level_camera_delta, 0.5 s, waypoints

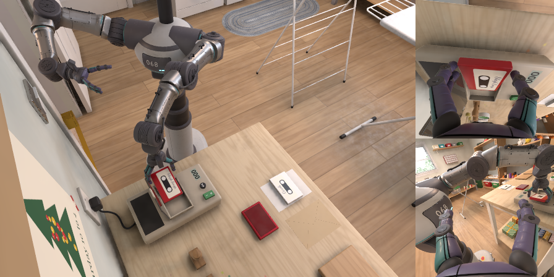R -331 616 680, 99 7 -15, -16 14 -98, 83, tips 0 -50 96, 8 49 97, -8 49 97. L -139 766 414, 9 98 -18, 86 2 51, 71, tips 0 41 97, 8 -40 97, -8 -40 97. Camera 1707, 1 81 58, 100 -1 0

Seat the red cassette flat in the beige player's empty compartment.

R500500500 L496503511493500496504t500503500i500498500m500498500
